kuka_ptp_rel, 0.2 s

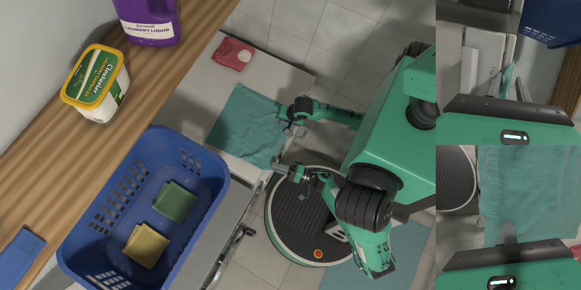R joints -13 1 -24 120 -11 -92 98, 390 -115 16, 28 -2 -96, 94 23 27, 0. L joints -31 5 -38 95 -118 -54 24, 328 81 -1, 98 18 -7, 7 1 100, 33. Torso joints 809. Base. Camera 293 577 1403, 19 -31 -93, -87 -49 -2

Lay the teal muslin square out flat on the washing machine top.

L: PTP_REL {A1 0.73, A2 1.15, A3 -0.56, A4 -0.32, A5 0.02, A6 1.29, A7 0.78}
L: GRIP(38.1)
